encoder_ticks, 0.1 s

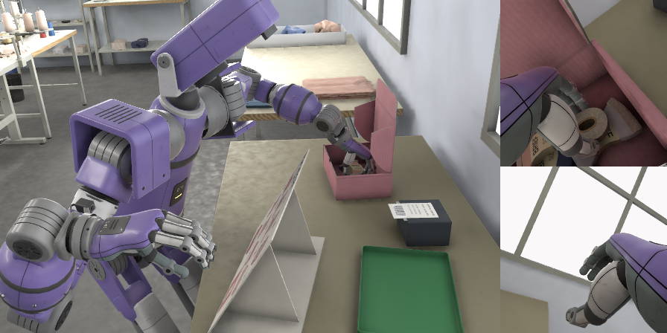R joints 19 43 63 127 97 -72 -7, 390 -381 1151, 62 39 -68, 70 12 71, 52, tips 15 13 125, 21 80 125, 4 80 126, -13 81 122. L joints 130 119 -123 112 52 -43 42, 305 558 836, -4 -3 -100, -85 -53 5, 44, tips 15 -16 125, 21 -75 126, 4 -75 125, -12 -68 122. Torso joints 414. Base. Camera 788 -844 1579, -48 76 -43, 86 51 -5
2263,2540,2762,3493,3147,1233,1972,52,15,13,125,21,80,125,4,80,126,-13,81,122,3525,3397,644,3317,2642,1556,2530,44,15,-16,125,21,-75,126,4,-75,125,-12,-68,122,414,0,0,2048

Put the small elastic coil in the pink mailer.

2263,2540,2761,3493,3146,1233,1972,52,15,13,125,21,81,125,4,81,126,-13,81,122,3526,3397,644,3317,2642,1557,2530,28,15,-20,124,21,-74,126,4,-74,124,-12,-68,122,414,0,0,2048
